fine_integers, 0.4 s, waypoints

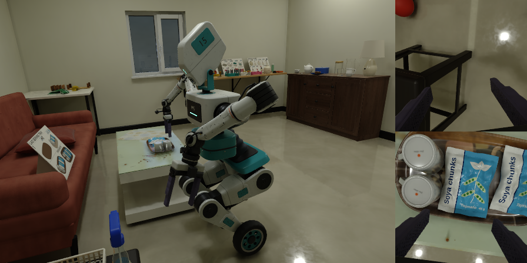R 117 -705 105, 2 0 -100, -5 -100 0, 110. L 364 363 144, 34 6 -94, -92 -17 -34, 102. Base. Camera 590 1184 685, -35 -89 -28, -93 38 -5
11663,-70470,10547,-31363,728,-314,10981,36369,36263,14407,-21917,18319,-3234,10221,0,0,0

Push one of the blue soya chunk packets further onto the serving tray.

18643,-71582,10459,-31377,648,61,10981,36372,36263,14408,-21916,18319,-3244,10221,-16,0,-1
